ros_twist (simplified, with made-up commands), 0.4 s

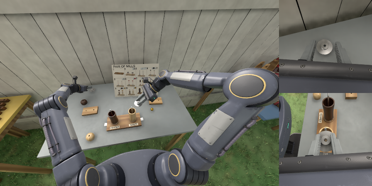R 414 -62 221, -9 70 -70, 99 13 0, 23. L 777 376 76, 73 -30 -62, -38 -92 0, 45. Base. Camera 52 -12 696, 67 -11 -73, -15 -99 0

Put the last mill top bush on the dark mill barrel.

right_twist: {linear: {x: -0.001, y: 0.024, z: -0.001}, angular: {x: 0.00, y: 0.00, z: 0.00}}
right_gripper: {position: 0.000}
left_twist: {linear: {x: 0.007, y: -0.004, z: -0.020}, angular: {x: 0.00, y: 0.00, z: 0.00}}
left_gripper: {position: 0.045}
cmd_vel: {linear: {x: 0.000, y: 0.000}, angular: {z: 0.000}}
